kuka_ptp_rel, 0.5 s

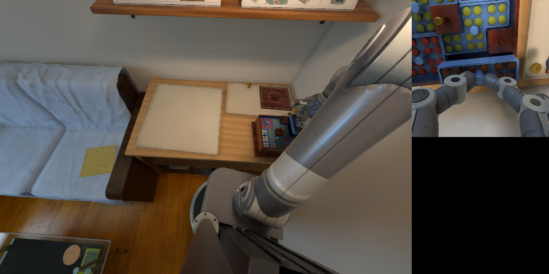R joints 10 21 -18 111 -4 55 -51, 519 -213 173, 6 0 -100, 100 3 6, 7, tips 0 -18 175, 30 95 176, 0 13 177, -30 94 176. Torso joints 699. Base. Camera 1 172 788, 44 11 -89, 24 -97 0

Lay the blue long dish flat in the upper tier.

PTP_REL {A1 -0.68, A2 3.15, A3 -0.90, A4 1.20, A5 4.00, A6 -4.61, A7 -0.87}
GRIP(0.0)
